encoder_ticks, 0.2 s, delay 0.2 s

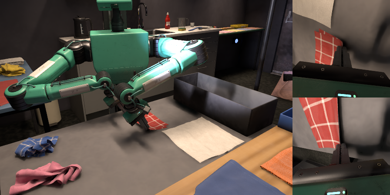R joints 68 39 -82 133 82 -70 71, 342 -25 25, -18 44 -88, 31 -82 -48, 2. L joints 97 9 -110 88 101 -99 97, 538 45 26, -16 43 -89, 31 -83 -46, 2. Torso joints 450. Base. Camera 1364 -139 534, -90 20 -40, 23 97 -2
2817,2489,1113,3566,2985,1249,2853,2,3147,2148,794,3045,3196,926,3148,2,450,0,0,2048

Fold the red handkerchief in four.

2815,2492,1115,3568,2983,1253,2850,5,3146,2150,794,3045,3195,926,3146,0,450,0,0,2048
